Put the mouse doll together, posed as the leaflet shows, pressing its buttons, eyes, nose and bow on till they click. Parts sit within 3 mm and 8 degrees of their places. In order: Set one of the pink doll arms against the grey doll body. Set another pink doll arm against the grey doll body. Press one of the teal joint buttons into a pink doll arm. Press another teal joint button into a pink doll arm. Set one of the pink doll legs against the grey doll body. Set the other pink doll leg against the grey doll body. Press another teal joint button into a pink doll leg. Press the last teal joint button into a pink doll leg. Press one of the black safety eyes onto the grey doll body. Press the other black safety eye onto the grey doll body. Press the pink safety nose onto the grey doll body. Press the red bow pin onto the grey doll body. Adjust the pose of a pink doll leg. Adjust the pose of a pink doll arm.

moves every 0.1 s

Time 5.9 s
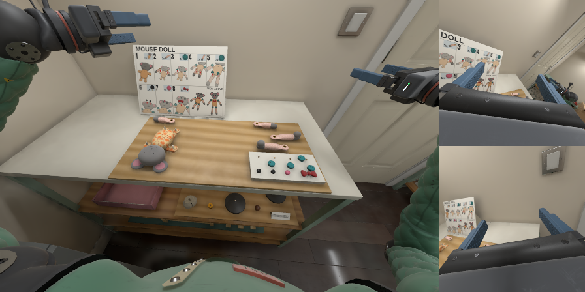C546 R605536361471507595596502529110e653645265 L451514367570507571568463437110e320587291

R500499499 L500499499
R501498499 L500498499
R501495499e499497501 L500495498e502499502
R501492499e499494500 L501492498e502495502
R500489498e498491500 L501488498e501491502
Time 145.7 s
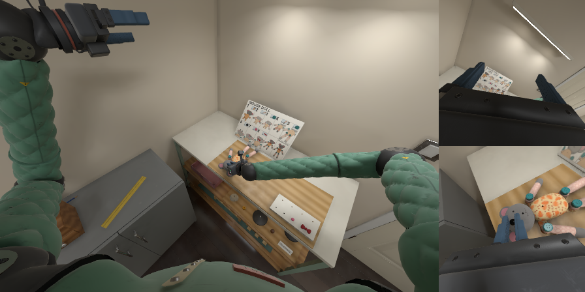C546 R516682388462562569587500549013e649596321 L451514366570507571568463437110e346614311

hold
R502499499
hold
R502499499
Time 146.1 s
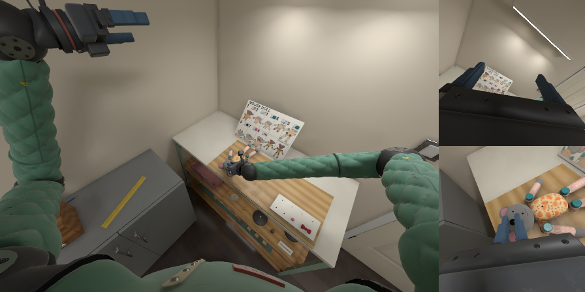C546 R516682388462562569587500549013e649596321 L451514366570507571568463437110e346614311

hold
hold
hold
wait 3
R496500508
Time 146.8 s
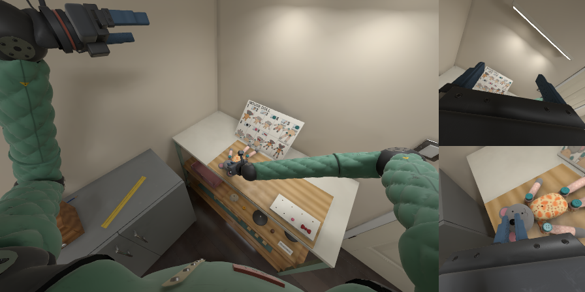C546 R516682389462562569587500549013e649596321 L451514366570507571568463437110e346614311

R491501518
R490502520
R492502516
R495503509
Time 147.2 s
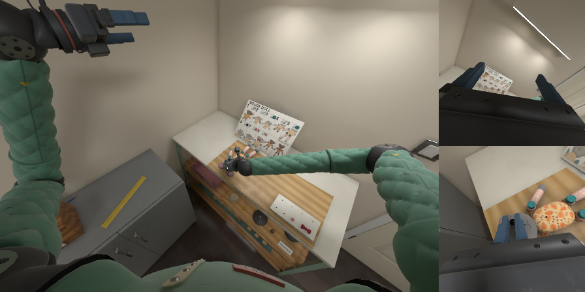C546 R512684396462562569587500549013e644597325 L451514366570507571568463437110e346614311

R499503503
R501504499
R501505499
R501507499
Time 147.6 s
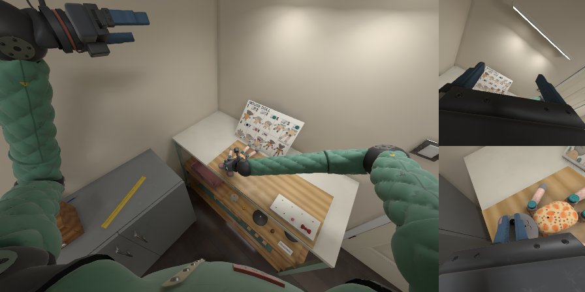C546 R512686397461561569587500549013e643598326 L451514366570507571568463437110e346614311

R501509499
R501509499
R501507499
R501507498
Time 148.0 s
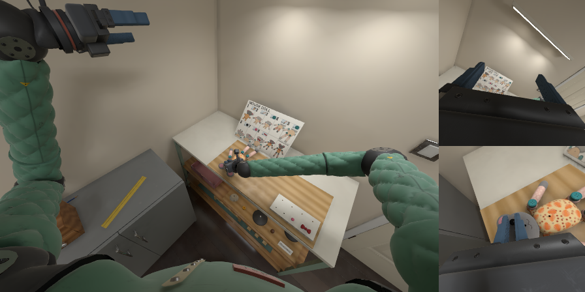C546 R512689397461561569587500549013e642601326 L451514366570507571568463437110e346614311

hold
R501502499
R501497499
R501495499
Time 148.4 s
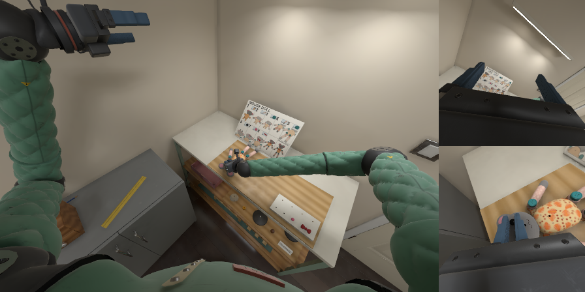C546 R512688397462562569587500549013e642600325 L451514366570507571568463437110e346614311

R501493499
R501494498
hold
R500497498
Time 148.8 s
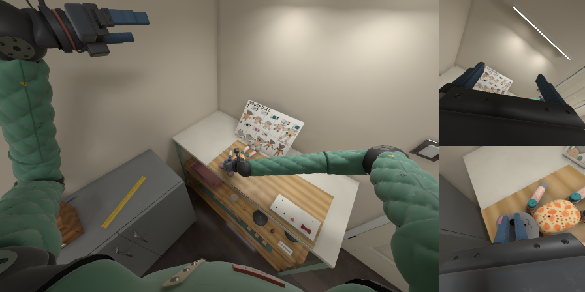C546 R512687397461562569587500549013e643599325 L451514366570507571568463437110e346614311

hold
hold
hold
hold
hold
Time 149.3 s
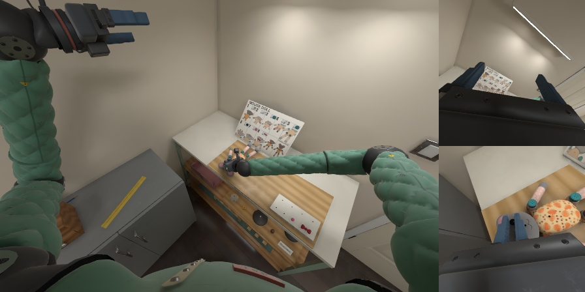C546 R512687397461562569587500549013e642599326 L451514366570507571568463437110e346614311

hold
hold
R501501499
R501503499501500500515
R501502499
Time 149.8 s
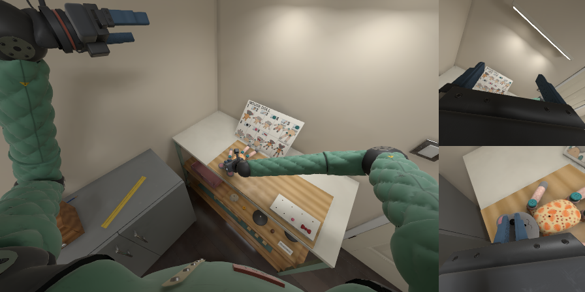C546 R512688397461561569587500549013e642600325 L451514366570507571568463437110e346614311

R501500499
hold
hold
hold
R501496498
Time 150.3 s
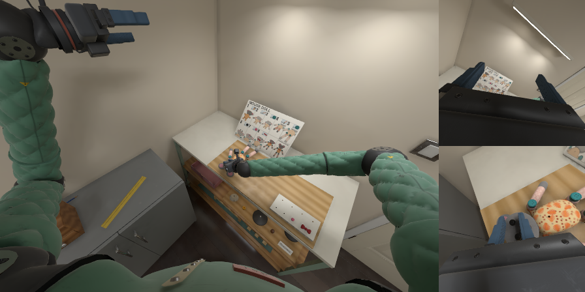C546 R512688397462561569587500549028e642600325 L451514366570507571568463437110e346614311

R503493496
R509491491500501500500
R515491485
R523492475500502500500
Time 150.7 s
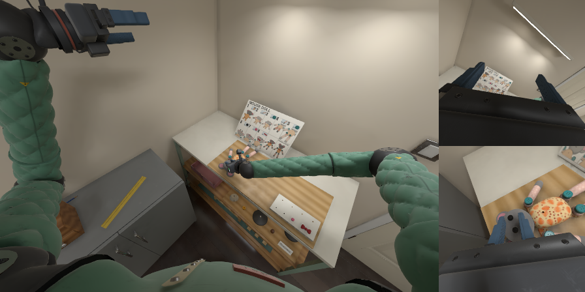C546 R516685393462561570588500548028e646598323 L451514366570507571568463437110e346614311

R531494467500503500500
R536496462500504500500
R537497461500504500500
R537499460500504500500
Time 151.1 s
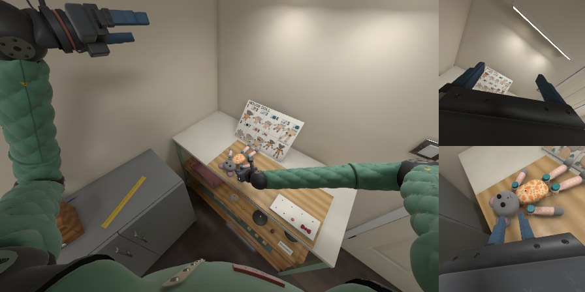C546 R531684377466562571590500543028e658598310 L451514366570507571568463437110e346614311

R538500460500504500500e528497465
R537500461500504500500e527495465
R537500461500505500500e527495463
R538501460500505500500e526495460
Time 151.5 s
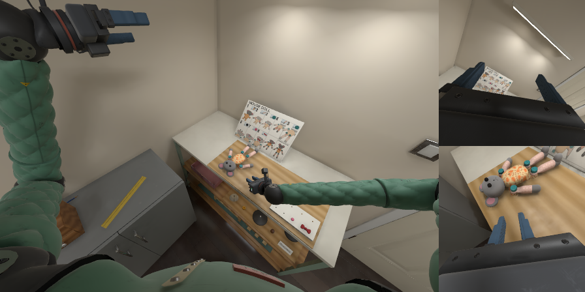C546 R546684361471562573593500537028e671596294 L451514366570507571568463437110e346615311

R538501460500504500500e525493459
R538502460500504500500e524491458
R537502460500504500500e522490458
R537502460500504500500e520488458
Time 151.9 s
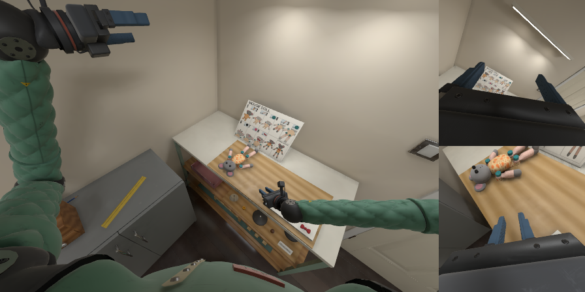C546 R562685345475562575595500531028e681593276 L451514366570507571568463437110e346615311

R538503460501504500500e519486458
R537503460501504500500
R536504461500504500500
R537505460500504500500
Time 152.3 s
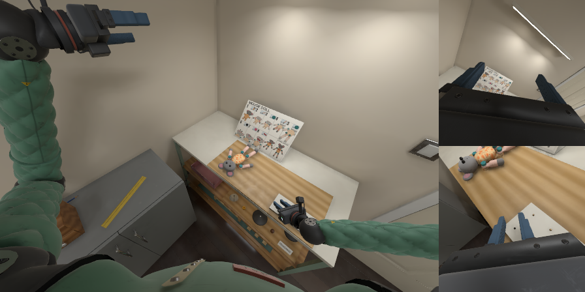C546 R578687328480561576597500526028e689586257 L451514367570507571568463437110e346615312

R536506461500504500500
R533506464500504500500
R527505470500504500500
R520505478
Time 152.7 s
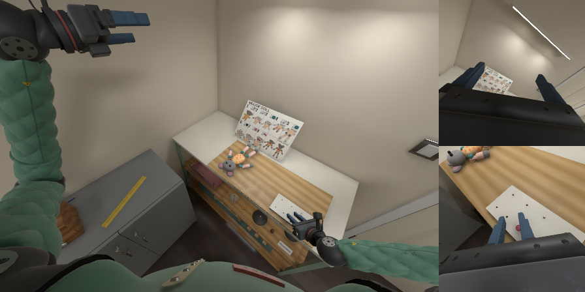C546 R591689315484561577598500520028e693579242 L451514367570507571568463437110e346615312

R513503486
R505501493
R501499498500501500500
hold
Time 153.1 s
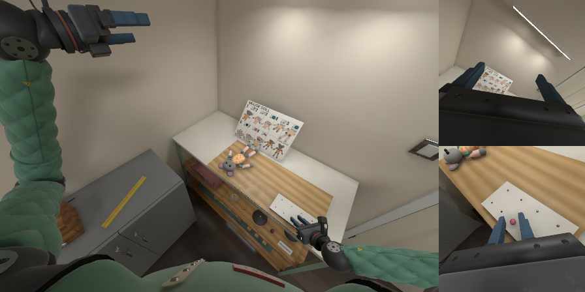C546 R593690313484561577598500519028e694577239 L451514367570507571568463437110e346615312

R499499499
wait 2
R499498499
R498498499
hold
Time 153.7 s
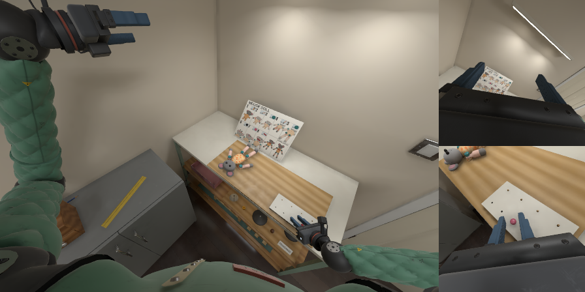C546 R593690312485561577598500519028e693577239 L451514367570507571568463437110e346615312

hold
hold
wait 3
R499503503
R498507506
